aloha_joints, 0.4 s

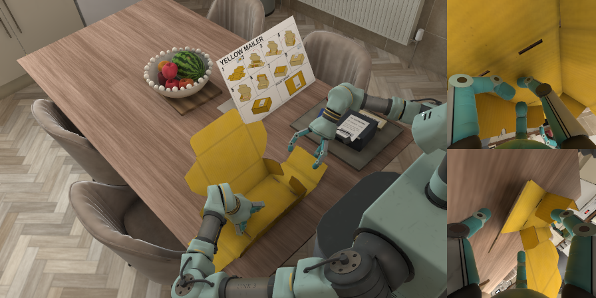R joints 37 47 -41 95 -113 90 92, 470 -190 71, 0 67 -74, 0 74 67, 110, tips 0 -65 147, 54 31 147, -54 31 146. L joints 54 38 -73 99 -127 79 34, 468 99 17, 2 -43 -90, 100 3 1, 10, tips 0 -1 145, 17 -10 109, -16 -10 108. Torso joints 361. Base. Camera -47 526 1127, 54 -38 -75, -66 -75 -9
[0.943, 0.666, -1.271, 1.735, -2.214, 1.371, 0.585, 0.07, 0.000, -0.001, 0.145, 0.017, -0.010, 0.109, -0.016, -0.010, 0.108, 0.647, 0.816, -0.710, 1.660, -1.971, 1.571, 1.600, 0.77, 0.000, -0.065, 0.147, 0.054, 0.031, 0.147, -0.054, 0.031, 0.146, 0.361, 0.000, 0.000, 0.000]

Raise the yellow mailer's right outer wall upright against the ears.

[0.921, 0.654, -1.281, 1.706, -2.224, 1.352, 0.576, 0.20, 0.000, 0.028, 0.156, 0.016, -0.010, 0.108, -0.016, -0.010, 0.108, 0.611, 0.748, -0.709, 1.630, -1.970, 1.515, 1.603, 0.77, 0.000, -0.063, 0.146, 0.054, 0.031, 0.147, -0.054, 0.031, 0.147, 0.360, 0.000, 0.000, 0.000]
